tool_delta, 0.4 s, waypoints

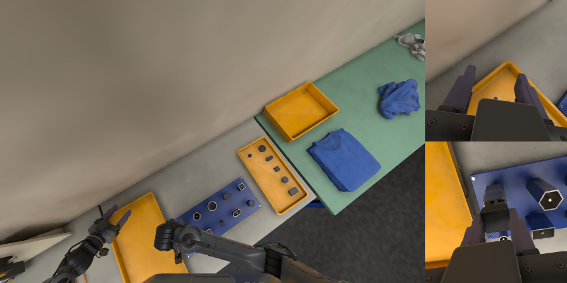R -151 829 -95, 1 100 0, 85 0 52, 37. L -406 800 -22, 25 62 75, 95 0 -31, 59. Base. Head 0 69. Camera 971, 0 93 36, 100 0 0

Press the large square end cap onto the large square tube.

R500500505500500500490 L500500500499500501500 B500500500
